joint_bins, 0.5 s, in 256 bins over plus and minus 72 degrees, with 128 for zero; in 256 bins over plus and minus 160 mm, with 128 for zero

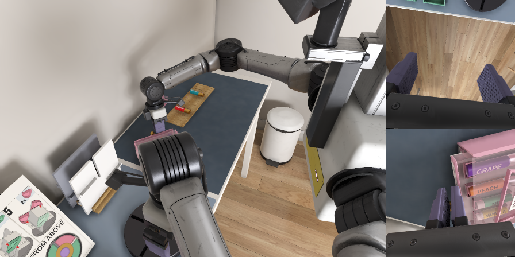R joints 83 39 -94 78 96 -80 3, 597 -236 80, -10 14 -99, -57 80 17, 7. L joints 122 63 -94 119 -66 103 40, 402 299 364, 2 0 -100, -32 -95 0, 94. Torso joints 367. Base. Camera 322 538 834, 13 -72 -68, -99 -16 -1

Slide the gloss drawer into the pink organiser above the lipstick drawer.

127 127 126 130 131 131 129 23 128 128 128 128 128 128 128 255 127 128 128 128
